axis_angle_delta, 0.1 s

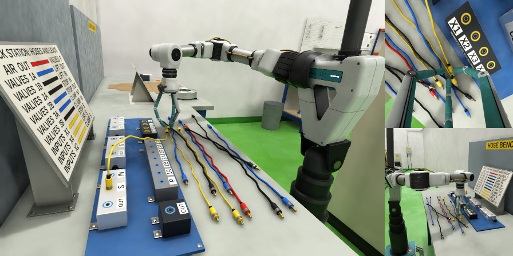R 514 -337 43, 0 0 -100, 44 -90 0, 23, tips 0 -18 199, 16 9 200, -16 8 199. Base. Camera 682 523 354, -29 -89 -35, -96 29 6

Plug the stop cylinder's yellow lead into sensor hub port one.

position: 0.1 0.0 0.0; rotation: 0.94 -0.21 -0.25 1.1; gripper: 2.4; thumb: 0.0 0.0 -0.1; index: 0.1 0.0 0.0; middle: 0.0 0.0 0.0
base: 0.0 0.0 0.0
